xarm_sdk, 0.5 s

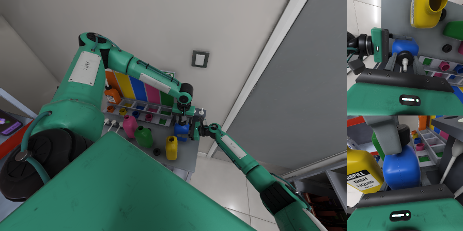R 498 239 85, -33 90 -30, 94 34 -1, 62. L 500 232 180, -1 0 -100, -34 94 0, 44. Base. Camera 121 44 734, 54 35 -76, 55 -84 0
right.set_servo_cartesian([497.9, 238.8, 85.4, -178.3, -72.4, 108.3])
right.set_gripper_position(479)
left.set_servo_cartesian([499.6, 231.9, 180.4, 179.8, -0.3, -160.3])
left.set_gripper_position(338)
base.move(0.0, 0.0, 0.0)

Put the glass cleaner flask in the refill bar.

right.set_servo_cartesian([496.1, 238.7, 86.0, -179.6, -72.5, 110.6])
right.set_gripper_position(772)
left.set_servo_cartesian([500.0, 231.5, 180.5, 180.0, -0.1, -162.5])
left.set_gripper_position(296)
